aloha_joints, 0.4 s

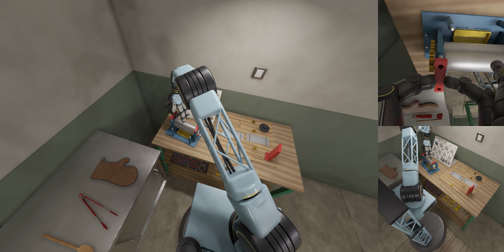R joints -47 55 -17 68 28 76 126, 633 544 1052, -34 3 -94, -20 -98 4, 12, tips 0 -21 158, 30 100 173, 0 15 160, -30 101 174. Torso joints 631. Base. Head 17 52. Camera 13 250 1775, 59 17 -79, 29 -96 1
[-0.815, 0.967, -0.288, 1.182, 0.481, 1.321, 2.196, 0.08, 0.000, -0.021, 0.158, 0.030, 0.100, 0.173, 0.000, 0.015, 0.160, -0.030, 0.101, 0.174, 0.631, 0.000, 0.000, 0.000, 0.289, 0.901]

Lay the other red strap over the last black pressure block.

[-0.812, 0.978, -0.284, 1.186, 0.487, 1.305, 2.192, 0.00, 0.000, -0.018, 0.157, 0.030, 0.100, 0.174, 0.000, 0.008, 0.157, -0.030, 0.100, 0.174, 0.631, 0.000, 0.000, 0.000, 0.287, 0.901]
